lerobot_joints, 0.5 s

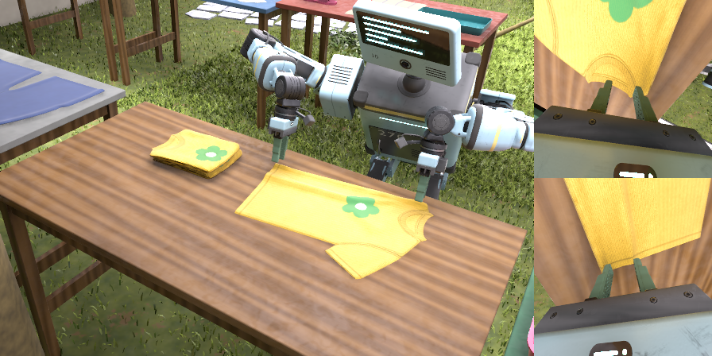R joints 2 124 50 116 -77 73 -38, 533 -301 65, 29 0 -96, 96 0 29, 37. L joints 150 35 -90 112 -88 90 -13, 537 126 65, 30 0 -95, -95 -1 -30, 38. Torso joints 179. Base. Camera 1807 247 881, -76 -35 -54, -43 90 3
{"right_j1.pos": 2.3, "right_j2.pos": 124.2, "right_j3.pos": 50.0, "right_j4.pos": 116.1, "right_j5.pos": -77.1, "right_j6.pos": 73.4, "right_j7.pos": -38.5, "right_grip.pos": 34, "left_j1.pos": 150.3, "left_j2.pos": 34.9, "left_j3.pos": -90.3, "left_j4.pos": 111.8, "left_j5.pos": -87.7, "left_j6.pos": 90.4, "left_j7.pos": -12.5, "left_grip.pos": 34, "t1.pos": 179.3, "forward.pos": 0.0, "left.pos": 0.0, "turn_left.pos": 0.0}

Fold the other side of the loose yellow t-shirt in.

{"right_j1.pos": -7.7, "right_j2.pos": 135.5, "right_j3.pos": 53.0, "right_j4.pos": 93.6, "right_j5.pos": -67.0, "right_j6.pos": 77.6, "right_j7.pos": -51.3, "right_grip.pos": 39, "left_j1.pos": 147.3, "left_j2.pos": 28.3, "left_j3.pos": -90.2, "left_j4.pos": 89.9, "left_j5.pos": -83.0, "left_j6.pos": 93.3, "left_j7.pos": -28.1, "left_grip.pos": 41, "t1.pos": 178.7, "forward.pos": 0.0, "left.pos": 0.0, "turn_left.pos": 0.0}
